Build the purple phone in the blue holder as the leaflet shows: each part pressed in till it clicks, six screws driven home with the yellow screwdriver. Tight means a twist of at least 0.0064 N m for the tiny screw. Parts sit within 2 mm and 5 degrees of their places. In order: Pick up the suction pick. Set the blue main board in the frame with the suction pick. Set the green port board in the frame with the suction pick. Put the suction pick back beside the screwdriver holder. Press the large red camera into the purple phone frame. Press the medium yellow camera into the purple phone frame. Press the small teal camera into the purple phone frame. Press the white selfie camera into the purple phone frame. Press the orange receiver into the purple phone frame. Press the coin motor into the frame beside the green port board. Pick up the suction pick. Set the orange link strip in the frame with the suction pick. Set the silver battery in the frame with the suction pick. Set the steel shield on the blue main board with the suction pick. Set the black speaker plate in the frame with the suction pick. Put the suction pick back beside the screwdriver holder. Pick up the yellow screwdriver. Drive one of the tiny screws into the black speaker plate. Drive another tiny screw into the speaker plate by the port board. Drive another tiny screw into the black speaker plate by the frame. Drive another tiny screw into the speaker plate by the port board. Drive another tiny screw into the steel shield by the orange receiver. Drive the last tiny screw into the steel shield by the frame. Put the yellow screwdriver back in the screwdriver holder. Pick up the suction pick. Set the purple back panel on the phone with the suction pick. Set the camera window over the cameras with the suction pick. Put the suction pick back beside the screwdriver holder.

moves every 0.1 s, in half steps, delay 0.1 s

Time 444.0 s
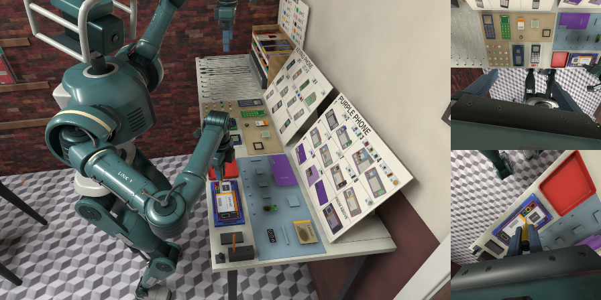C541 R491672415500600500530500595013e464629347 L499597507500600499489499401110e448566557

hold
hold
hold
R500504500
R500510500
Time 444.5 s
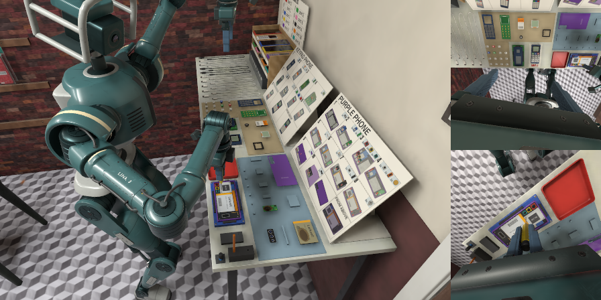C541 R491672416500600501528500596013e464630347 L499597507500600499489499401110e448567557

R500510500
R500508500
R500508500
R500510500
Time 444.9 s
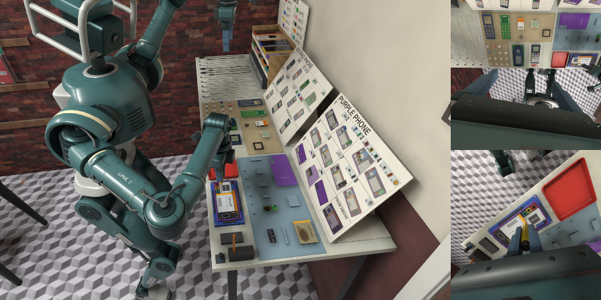C541 R491674416500600501529499596013e464630346 L499597507500600499489499401110e448566557

hold
hold
hold
R500504500
